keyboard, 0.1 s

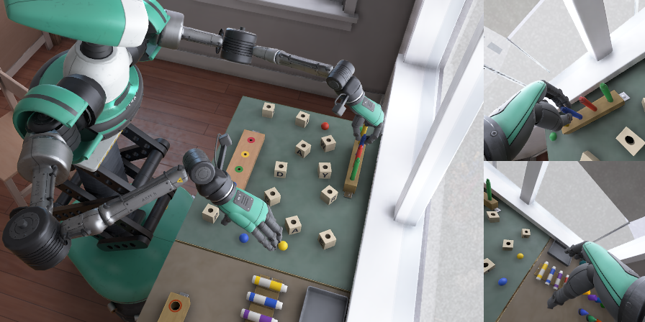R 27 922 557, 0 100 -1, 95 0 -31, 96, tips 15 -12 123, 21 106 124, 4 106 125, -13 107 122, -28 104 102. L 361 1043 933, 0 100 0, -95 0 31, 9, tips 15 -33 125, 24 -57 125, 6 -56 125, -10 -40 66, -21 -39 59. Base. Camera 1157, 1 78 63, 100 -1 0

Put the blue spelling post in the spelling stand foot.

L> x2 index 0 2 0
